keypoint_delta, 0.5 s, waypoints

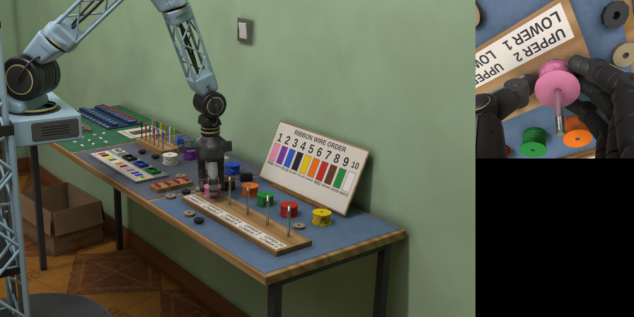R -72 773 2093, 3 100 3, -9 -3 100, 48, tips 0 -33 176, 30 24 177, 0 38 179, -30 25 176. Base. Camera 821, 0 31 95, 100 -1 0

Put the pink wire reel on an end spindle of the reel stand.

R500501499500501496500500508t500497500i500504500m500504500r500503500
